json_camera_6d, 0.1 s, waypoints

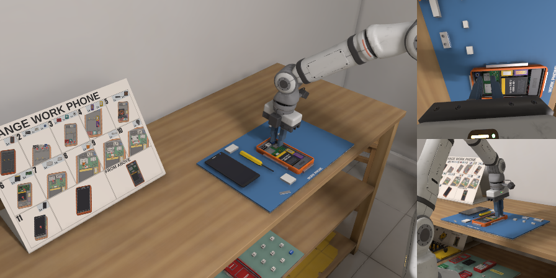R 217 4 1272, -6 78 62, 70 47 -54, 18. Camera 775, 0 -82 -58
{"arm": {"position": [0.217, 0.004, 1.272], "rotation": [0.714, -0.404, 0.572, 0.698, 0.475, -0.536], "gripper": 0.018}}

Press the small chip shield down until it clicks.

{"arm": {"position": [0.217, 0.006, 1.274], "rotation": [0.714, -0.404, 0.572, 0.699, 0.455, -0.551], "gripper": 0.000}}
